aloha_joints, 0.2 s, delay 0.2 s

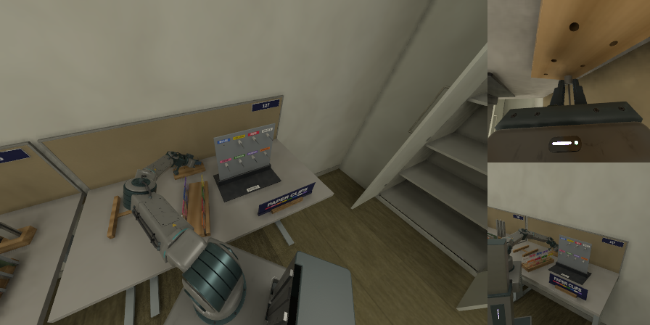R joints 14 89 -62 59 25 36 -111, 527 -578 38, -20 -72 -67, 96 -26 0, 15. Torso joints 609. Base. Head -69 43. Camera -47 72 786, 26 -69 -68, -94 -35 0
[0.244, 1.546, -1.089, 1.027, 0.433, 0.626, -1.941, 0.14, 0.609, 0.000, 0.000, 0.000, -1.210, 0.747]

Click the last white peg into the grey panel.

[0.242, 1.531, -1.088, 1.035, 0.428, 0.628, -1.949, 0.13, 0.609, 0.000, 0.000, 0.000, -1.207, 0.747]
